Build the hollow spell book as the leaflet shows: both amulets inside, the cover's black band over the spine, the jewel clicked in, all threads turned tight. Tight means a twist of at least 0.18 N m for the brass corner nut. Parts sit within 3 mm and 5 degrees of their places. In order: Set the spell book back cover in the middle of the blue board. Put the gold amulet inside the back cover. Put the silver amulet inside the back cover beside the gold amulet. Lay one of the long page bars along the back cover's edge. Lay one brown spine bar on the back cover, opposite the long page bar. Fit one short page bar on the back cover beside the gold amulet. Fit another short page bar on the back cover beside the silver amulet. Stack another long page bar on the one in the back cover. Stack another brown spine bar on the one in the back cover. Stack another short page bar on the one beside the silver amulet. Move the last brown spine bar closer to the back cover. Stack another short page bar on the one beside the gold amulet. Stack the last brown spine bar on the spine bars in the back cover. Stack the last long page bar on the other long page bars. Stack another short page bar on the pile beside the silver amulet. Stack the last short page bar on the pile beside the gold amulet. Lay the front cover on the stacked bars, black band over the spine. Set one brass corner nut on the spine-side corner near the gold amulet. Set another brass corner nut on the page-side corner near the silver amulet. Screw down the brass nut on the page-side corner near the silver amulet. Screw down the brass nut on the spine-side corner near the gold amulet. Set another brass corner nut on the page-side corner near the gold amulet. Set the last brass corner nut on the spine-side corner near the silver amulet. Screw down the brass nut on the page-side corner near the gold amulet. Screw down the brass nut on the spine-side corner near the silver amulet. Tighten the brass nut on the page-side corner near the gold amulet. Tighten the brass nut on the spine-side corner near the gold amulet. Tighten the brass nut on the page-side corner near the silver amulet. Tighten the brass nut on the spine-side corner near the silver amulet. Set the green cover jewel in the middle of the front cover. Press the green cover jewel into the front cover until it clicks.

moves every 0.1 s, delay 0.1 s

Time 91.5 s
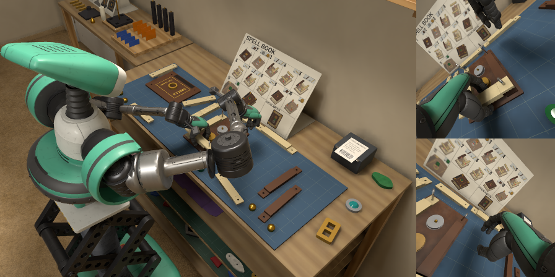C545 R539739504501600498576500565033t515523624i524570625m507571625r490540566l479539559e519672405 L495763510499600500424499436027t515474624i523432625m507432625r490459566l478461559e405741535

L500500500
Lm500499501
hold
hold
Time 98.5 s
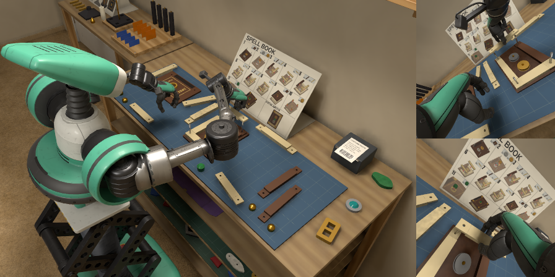C545 R530746538500600501577499564024t514527624i524566625m506566625r490541561l479540555e514690436 L463737533500600500423500436036t515479624i523428625m506427625r490459566l478461559e379734549

hold
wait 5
R500501499
R500501499501501500500
R499502500501501501500
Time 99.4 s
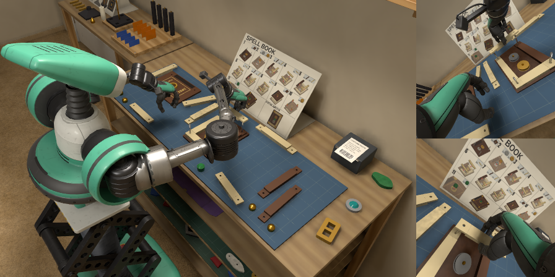C545 R530746538500600501577499564024t514527624i524566625m506566625r490541561l479540555e513690436 L463737533500600500423500436036t515479624i523428625m506427625r490459566l478461559e379734549

R499503500
R500504500
R500502499
R499501499
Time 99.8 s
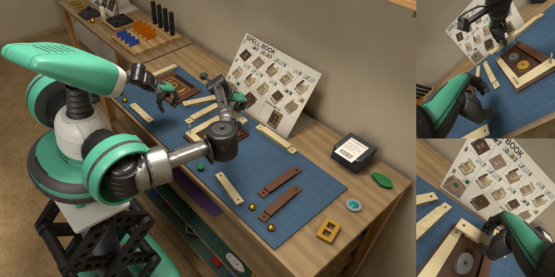C545 R529747538499600501577500564024t514527624i524566625m506566625r490541561l479540555e514691436 L463737533500600500423500436036t515479624i523428625m507427625r490459566l478461559e379734549

hold
R500501500
R501501500
hold
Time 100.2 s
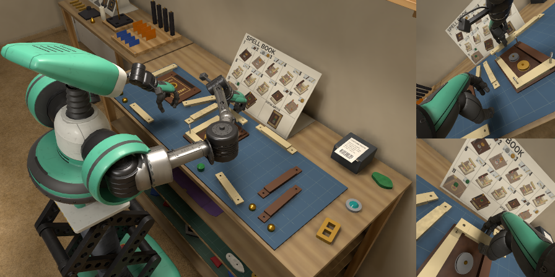C545 R529748538499600502577500564024t514527624i524566625m506566625r490541561l479540555e514691436 L463737533500600500423500436036t515479624i523428625m506427625r490459566l478461559e379734549

R501500501
R500500501
R499500500
R498501499i500498499m501499500
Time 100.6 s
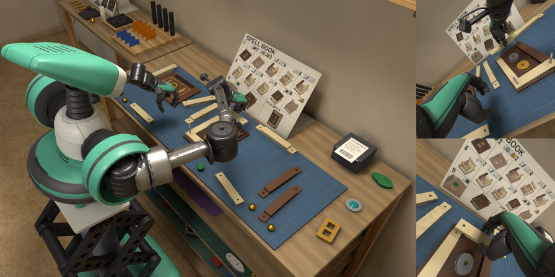C545 R530748538499600501577500564024t514527624i523566625m506565625r490541561l479540555e513691436 L463737533500600500423500436036t515479624i523428625m506427625r490459566l478461559e379734549

R499502499
R500502499
R500502500
hold
